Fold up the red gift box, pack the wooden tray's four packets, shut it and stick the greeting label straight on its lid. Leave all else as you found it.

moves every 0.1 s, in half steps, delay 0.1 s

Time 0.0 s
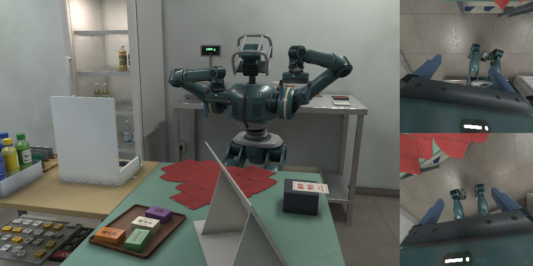C515 R522589655501600500410501544110e472547709 L610568644499600500410499543110e675531679

hold
R500496500 L500496500
R500488500e500488500 L500488500e500488500
R500478500e500476500 L500478500e500476500
R500468500e500466500 L500468500e500466500
R500458500e500460500 L500458500e498460501
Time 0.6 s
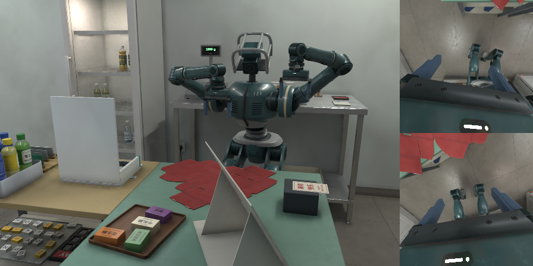C515 R522585655501600500410501544110e472544709 L610564644499600500410499543110e675529679

R500448500e503456500 L500448500e497456503
R500452500e503458500 L500452500e498458501
R500460500e500460500 L500460500e500462500
R500466500e499462498 L500466500e502462499
R500460500e500460500 L500460500e500460500
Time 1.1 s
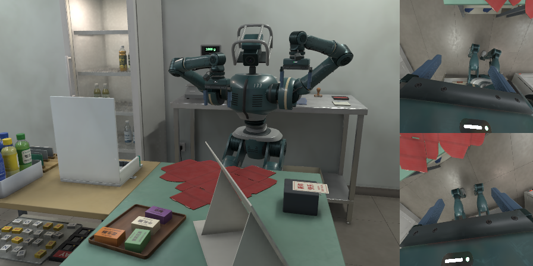C515 R522573655500600500410501543110e472532709 L610551644499600500410499544110e674517679

R500460500e500460500 L500460500e500460500
R500460500e500460500 L500460500e500460500
R500464500e500462500 L500464500e502462499
R500462500e500462500 L500462500e500462500
R500464500e500462500 L500464500e500462500
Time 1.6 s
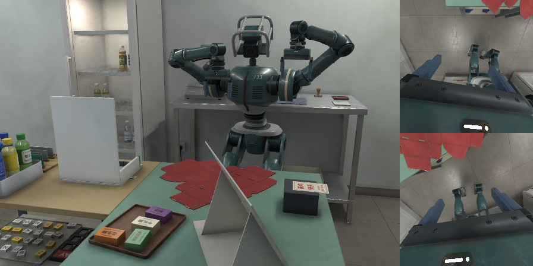C515 R522562655501600500410501543110e472521709 L610540644499600500410499544110e675506679

R500462500e500462500 L500462500e500462500
R500462500e500462500 L500462500e502462499
R500460500e500460500 L500460500e500460500
R500460500e500460500 L500460500e500460500
R500462500e500462500 L500462500e500460500
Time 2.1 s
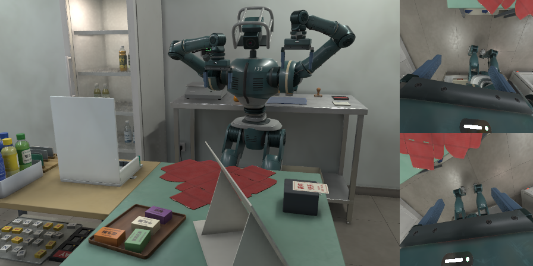C515 R522551655501600500410501543110e472511709 L610529644499600500410499544110e675495679

R500462500e500462500 L500462500e502462499
R500468500e499464498 L500468500e502464499
R500478500e497470500 L500478500e504470499
R500490500e497484500 L500490500e502484499
hold
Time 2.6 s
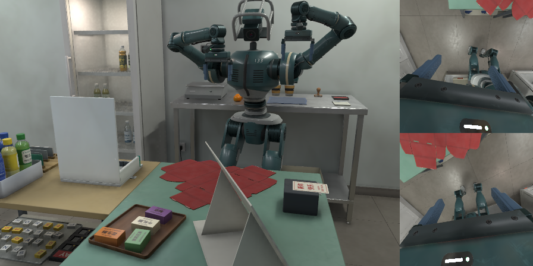C515 R522543655501600499410501543110e471500709 L610521645499600500410499544110e675485679

hold
hold
hold
L500498500
B504498503
B515494510
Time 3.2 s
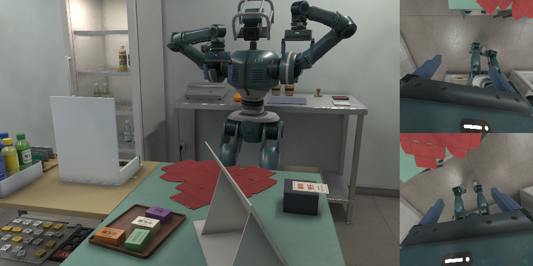C515 R522543655501600500410501543110e471500709 L610521644499600500410499543110e675485679

B528489518
B540485525
B549482531
B554481535
B556480536
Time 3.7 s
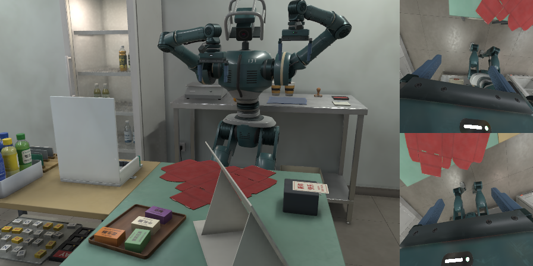C515 R515543636501600499406501535110e462500689 L604521633499600500406499535110e667485674

B554480535
B548482531
B539486526
B528490519
B516494510
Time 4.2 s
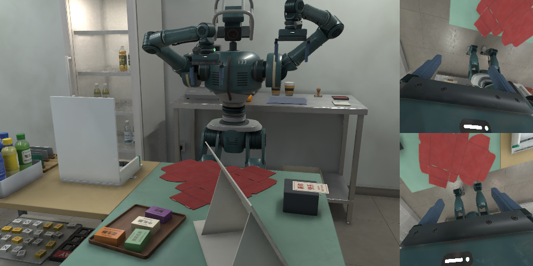C515 R508543608501600500403501524110e449500653 L597521616499600500403499524110e654485664

hold
hold
hold
hold
hold
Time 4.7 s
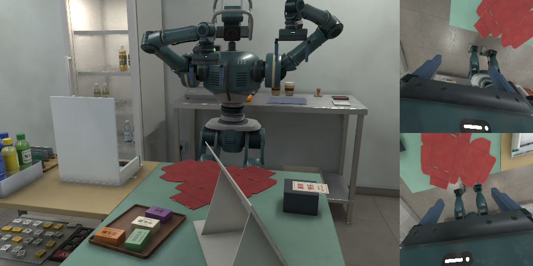C515 R508543607501600500403501523110e447500648 L597521615499600500403499523110e653485662

hold
hold
hold
L500500500501498502500
L497502500501494504500
L494504500501490510500
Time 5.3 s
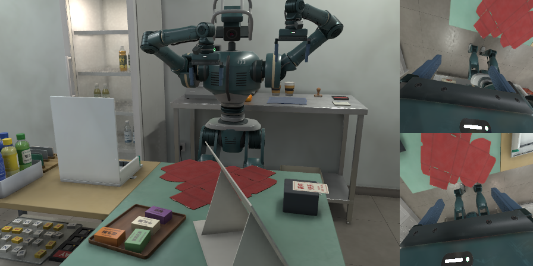C515 R508543606501600500403501523110e447500648 L596521615498600500402498522110e653485662

L490506501501484517500e511510509
L486506499504478523500e515512514
L482504497506472529500e519518513
L479504497509466535500e523524512
L476500494514460541500e526530515
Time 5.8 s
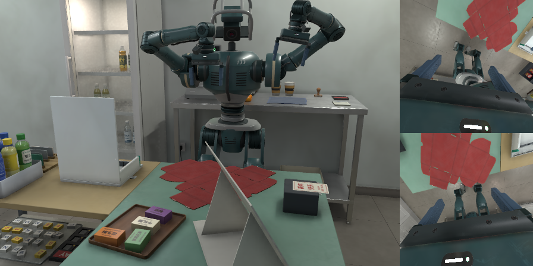C515 R508543606501600500403501523110e447500648 L593522614477597502403477501110e656488665

L471496491518454545500e526534515
L467490486523450551500e527538513
L466480485530448556500e530544511
L466472479538446563500e529550509
L470466471546444566500e529556507
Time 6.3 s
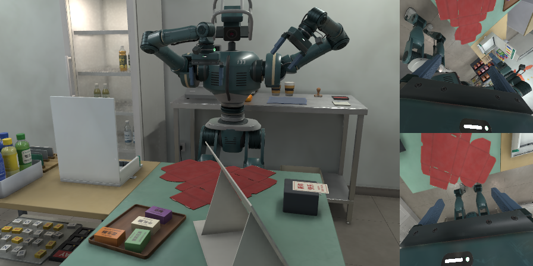C515 R508543606501600500403501523110e447500648 L584519611433575500435442451110e663498668

L474458464556444568500e527560501
L481452456567448572500e523562496
L489452447576452574500e519562492
L495454436585456578500e517566486
L500460429593464578500e513568478
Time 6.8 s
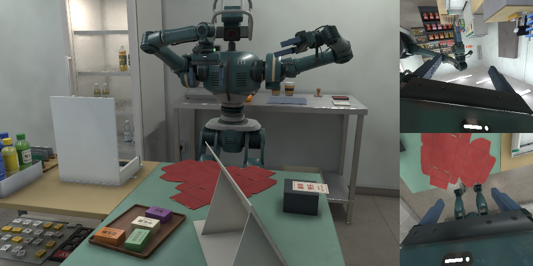C515 R508543606501600500403501523110e447500648 L579507598403519486508473404110e670514668

L506474421602472579500e507564471
L505492414609478578500e503562466
L500512411612486575500e496558459
L490534411616492572500e489552454
Re500500500 L477558414621498568500e486546449
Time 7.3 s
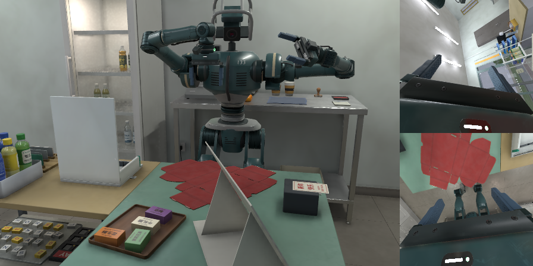C515 R508543606501600500403501523110e447500648 L580505575413475458509577436110e672532660

L461580423620500563500e482540445
L440600436626502558500
L427618455624502549500
L421626478620500539500
L418638502617498529500e468502444
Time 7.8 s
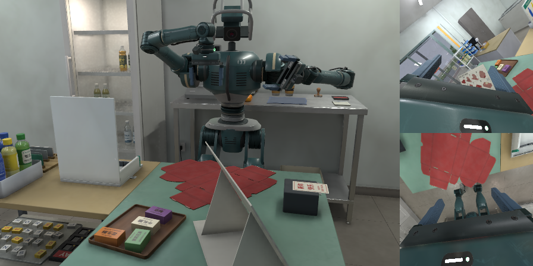C515 R508543606501600500403501523110e447500648 L566531559424494436458580542110e666542644

L420638524612494517500e466492445
L432636540607488508500e462488446
L445634555601484498500e463486450
L464624562590478489500e463474453
L485614565581474481500e465470459
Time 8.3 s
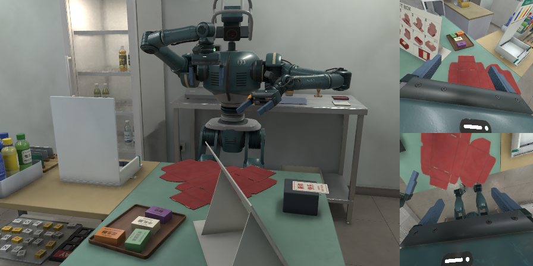C515 R508543606501600500403501523110e447500648 L546572571431554451441498581110e653540626

L505598564570470474500e466470463
Re500496500 L522586563562468471500e467466470
L535570557549468468500e472464477
L542556549541468468500e472466479
L546542542532468467500e474466482
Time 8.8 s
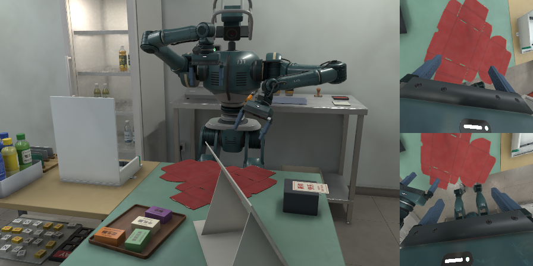C515 R508543606501600500403501523110e447500648 L551592586459587472419480555110e646533619

L548532535525470468500e474470485
L546524529519474473500e478472490
L542516522515478477500e481476493
L534508515510482481500e488484495
L525506510505486485500e490488495
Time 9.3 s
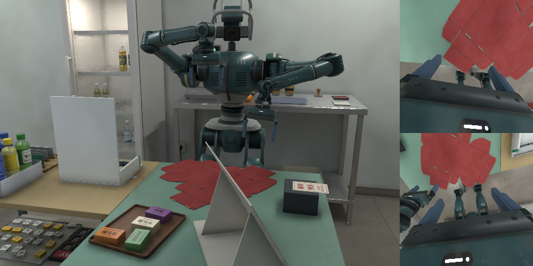C515 R508543606501600500403501523110e447500648 L564599595490598484404494529110e641524616

L516504507504492489500e495490497
Le496494498
L501500502502498499500
hold
hold
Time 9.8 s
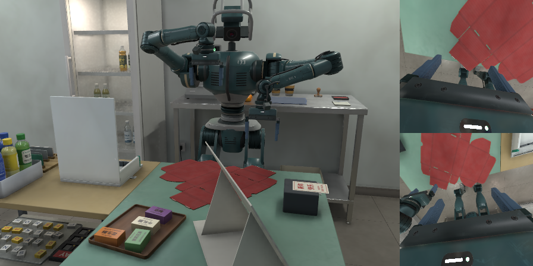C515 R508543606501600500403501523110e447500648 L567600596497599487403500523110e639522615

R494524500504522499491 L494504487500500500493
R488550502507548496473 L487508472498500501479
R483576504512574495500 L479512457
R479594510516594497466 L474514446498502501475
R482600516520602499500e474530504 L473514441
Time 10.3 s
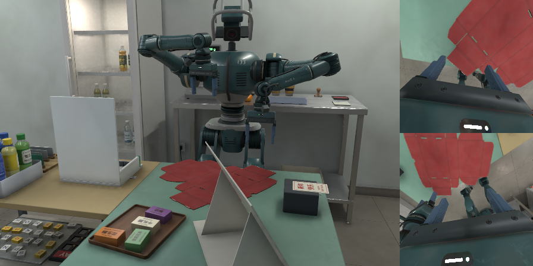C515 R505555607504600506421500562086e444504648 L564602589496599486403500523087e636523613

R487598522523602499469e475526505 L473516441499500498479
R502590530526602496500 L472516440
R517580535530600492475 L472516440498500501481
R534564537535598489500 L473516441497500503500
R548550535540596485482e484532503 L473514441497500500481e457510484
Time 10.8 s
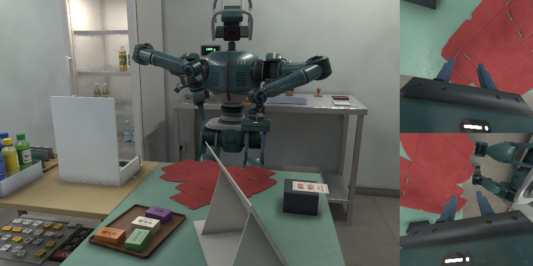C515 R506580614522595521505478597041e437513649 L556607572496599486403500523049e625527607

R557536530544594481500e487528503 L473514441497500500500e452508483
R562524523547592481489 L472514440497500500481
R566512512551590480500 L473516441
R565502502554588480493 L473516441498500501483
R559494492558586479500 L473516441
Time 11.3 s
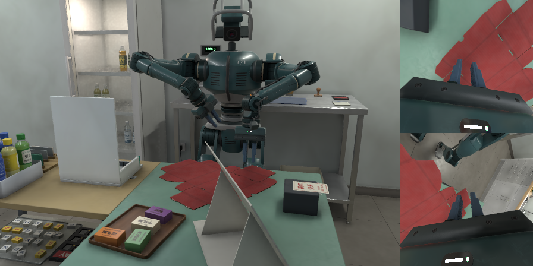C515 R523588620560577524565436542016e434522649 L548611556496599485403500523017e612531603

R555490482561584479496 L475514443497500500488
R546488468561582479500 L479512454497500500500
R539486459561580479500 L484508466
R527484448563580478500 L493504482
R516486439563580478493
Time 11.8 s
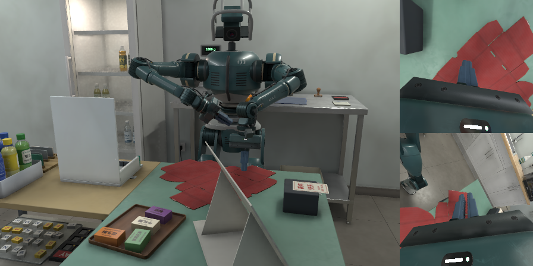C515 R536585613585552504546427450007e432528649 L543614544496599484403500523000e598538601

R504490431563580478500
R494494426561580476500 L502498499
R481498422561582476500
R469502421561582476500
R459512424559582476500
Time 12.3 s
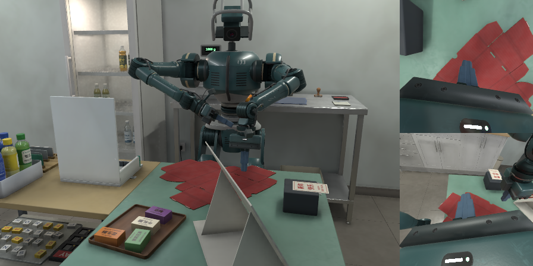C515 R534583592583542464473472408000e432529649 L543614543496599483403500523000e598539601

R447526432558584479500
R435542445559586486500
R425558461559586495500
R416574491561584506500
R412586520565578518500
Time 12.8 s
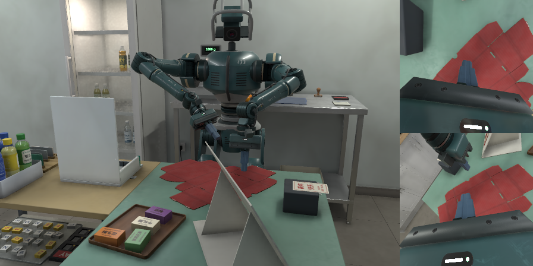C515 R518594578547562437413523457000e436523646 L543614543496599483403500523000e598539601

R421578555565566526500e566438475
R434568580564554529500e540482482
R453552590560540527500e510524487
R472534584552526521500e492540491
R487516559536514514500e496530493
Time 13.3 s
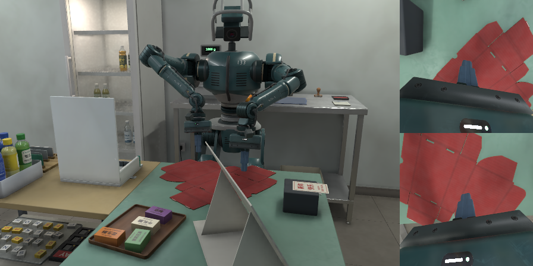C515 R500612595501596472402507519000e447515641 L543614543496599483403500523000e598539601

R495506525e497516497
hold
R502500499500500500500
hold
R502510499 L500512500
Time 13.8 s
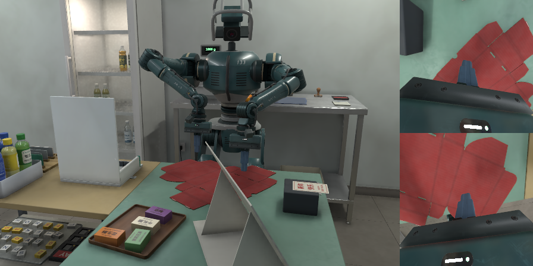C515 R499614601496599483403500523000e446519640 L543614543496599483403500523000e598539601

R502530499e492536497 L503530500
R503552497e499554490 L504554502
R503572497 L507574502e490534503
R506572498e512556487 L507576502
R504562499e500562494 L507566502
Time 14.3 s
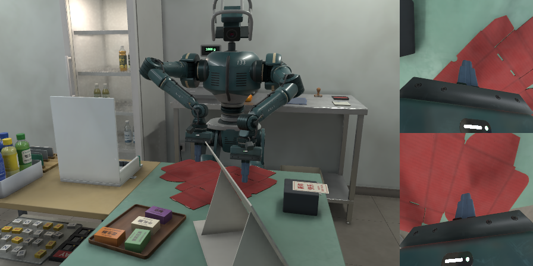C515 R500627600496599484403500523000e447528638 L544627544496599484403500523000e596544602

R502546499 L504550502
R500530500 L500532500
R500516500 L500518500
R500510500 L500510500
R500510500 L500510500
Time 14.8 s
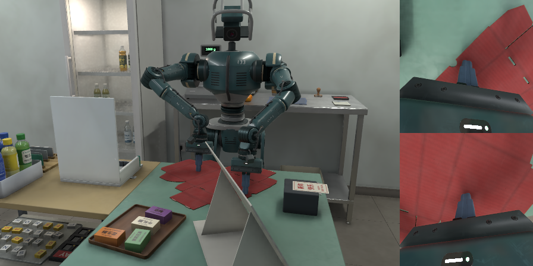C515 R500636600496598483403500523000e448539637 L545637544496598483403500523000e593551603

L500510500500500500500
hold
hold
R497510500 L501510502
R490510495 L508512509
R480510488 L515514521
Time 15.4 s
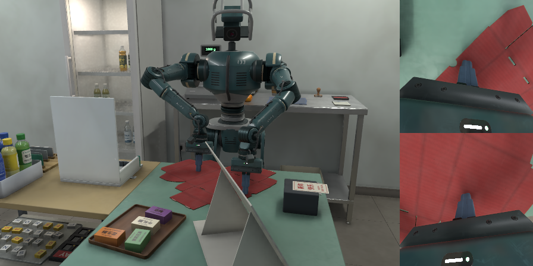C515 R500636600496598483403500523000e448539637 L545637544496598483403500523000e594551603

R465510480 L527518538
R459510474 L532522546
R461508470 L533524554
R464508467 L532526559
R467508465 L531528561
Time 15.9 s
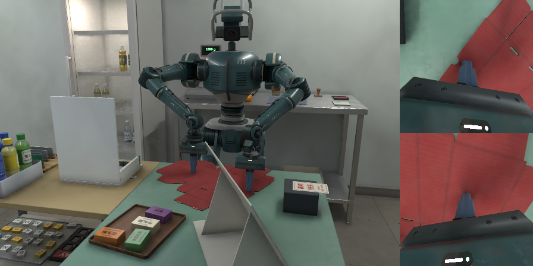C515 R492636595496599483403500523000e444539639 L550637553495598480403499523000e607547603

R472506464 L528530563
R477506464 L527532569
R483506462 L526532570
R489506459 L523532573510500497500
R493506458 L520534572
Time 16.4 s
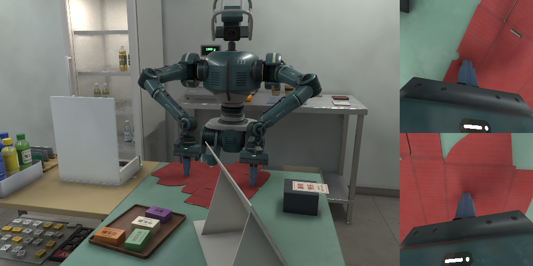C515 R487636587496599484403500523000e445541639 L555637565495598479403500523000e615545604

R497506460 L515534574
R499506459 L512536576
R505506456499500498500 L511534577
R510506460 L508534580
R514506461 L505534580
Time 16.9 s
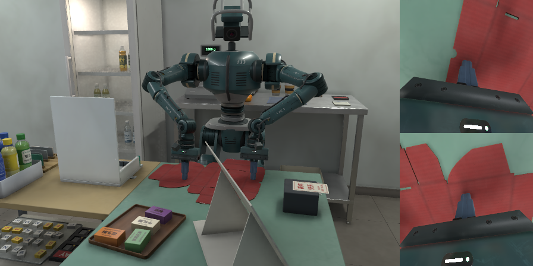C515 R486636576496599484403500523000e450544637 L557637579495598479403500523000e622544606

R517506462 L503534574
R515506469 L501532565
R513506478 L500532555
R507508486 L503532540
hold
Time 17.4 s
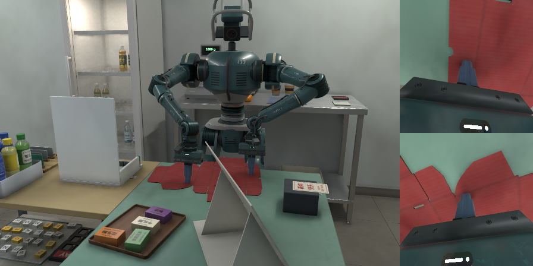C515 R489636568496599484403500523000e457548634 L556637591496598479403501523000e623545607

hold
hold
R500492497 L504514520
R503478500 L502498514
R510462521 L489480478
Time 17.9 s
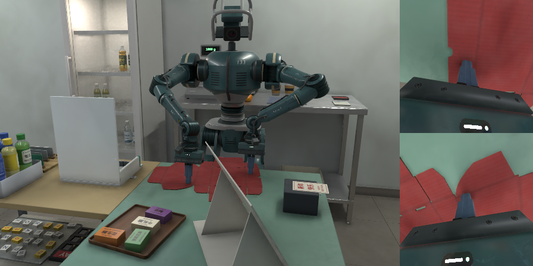C515 R489635568496599484403500523000e457547634 L556637593496598481403500523000e623545607

R522454544 L471466438503500500500e471476488
R536470569e475456508 L453476411503500500500e449488483
R543490587e481464508 L444492395503500500500e429504482
R546498594 L445502392504500499500
R548498593 L445500392
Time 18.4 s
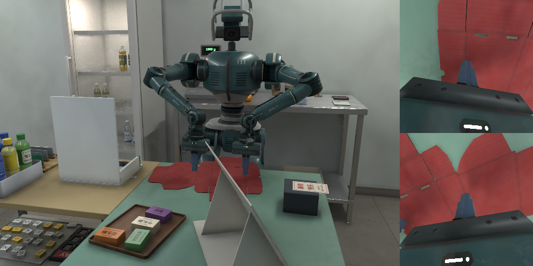C515 R497627582496598483403500523000e451537636 L547632576496599485403500523000e613543603

R543500581500500500500 L449504404
R537508571e509496495 L456508411500500500500
R526516552 L468516435
R514526525 L484528469
R504524507 L495530491
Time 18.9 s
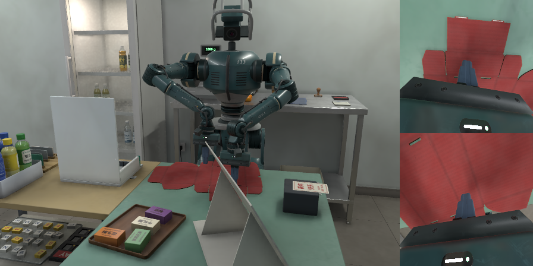C515 R508628603496598483403500523000e451535636 L534634551496599487403499523000e590551603

R500512500
L500504500
R500502500
hold
hold
R500506500 L501506502
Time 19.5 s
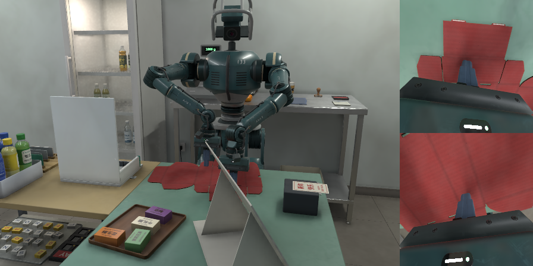C515 R509631604496598483403500523000e451538635 L534637550496599487403499523000e587554604

R500514503 L501510502
R500522506 L501512502
R500528506 L501516502
R500524503
R501518502501500502500
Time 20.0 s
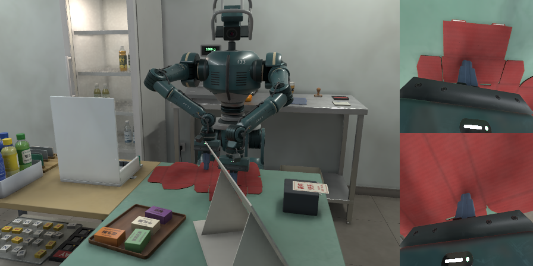C515 R508636605496598483403500523000e452541635 L534637550496599486403499523000e587554604

R501518502501500502500
hold
hold
R492518494 L513516502
R484518485 L525516505
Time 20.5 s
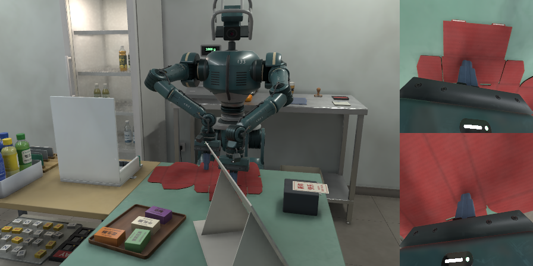C515 R508636605495598483403499523000e452541635 L534637550496599486403499523000e587554604

R471518469e493504504 L543516510503500497500
R461518454e493502504 L556518516e552490493
R459518449e493502504 L558518522
R462518446 L557518527
R469518445 L554518533
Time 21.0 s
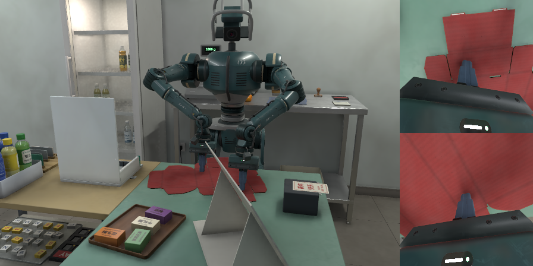C515 R502636596497599484403500523000e451541636 L545637554495599485403498523000e602551603

R474518446 L551518538
R480518446 L545518543
R484518445 L543518547
R490518445 L539518551
R494518447e528516489 L534518552506500498500e540492510
